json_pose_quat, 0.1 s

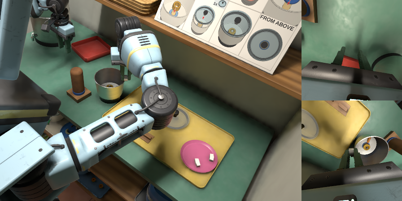R 568 -85 878, 1 -1 -100, -76 65 -1, 14. L 539 257 847, 0 0 -100, 0 100 0, 40. Base. Camera 9 -576 1505, 59 38 -71, 63 -77 12
{"right": {"position": [0.568, -0.085, 0.878], "rotation": [0.005, -0.417, 0.909, -0.006], "gripper": 0.014}, "left": {"position": [0.539, 0.257, 0.847], "rotation": [0.000, -0.001, -1.000, -0.002], "gripper": 0.040}, "base": [0.000, 0.000, 0.000]}

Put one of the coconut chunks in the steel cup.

{"right": {"position": [0.565, -0.031, 0.880], "rotation": [0.009, -0.433, 0.901, -0.007], "gripper": 0.012}, "left": {"position": [0.539, 0.256, 0.847]}}
